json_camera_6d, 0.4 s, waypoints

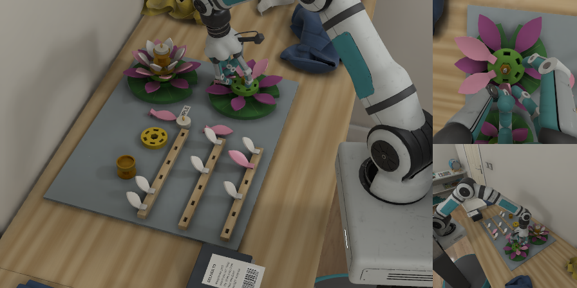R 41 -187 1838, 22 67 71, -88 45 -15, 21, tips 0 15 124, 58 -19 147, 12 15 147, 13 -17 91, -18 -6 147. Base. Camera 1246, 3 -71 -71
{"arm": {"position": [0.041, -0.187, 1.838], "rotation": [0.418, 0.589, -0.692, -0.882, 0.446, -0.153], "gripper": 0.021, "thumb": [0.000, 0.015, 0.124], "index": [0.058, -0.019, 0.147], "middle": [0.012, 0.015, 0.147], "ring": [0.013, -0.017, 0.091], "little": [-0.018, -0.006, 0.147]}, "base": [0.000, 0.000, 0.000]}

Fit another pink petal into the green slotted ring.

{"arm": {"position": [0.042, -0.208, 1.817], "rotation": [0.417, 0.589, -0.692, -0.882, 0.446, -0.152], "gripper": 0.022, "thumb": [0.000, 0.017, 0.123], "index": [0.058, -0.019, 0.147], "middle": [0.011, 0.015, 0.147], "ring": [0.012, -0.017, 0.093], "little": [-0.017, -0.006, 0.147]}, "base": [0.000, 0.000, 0.000]}
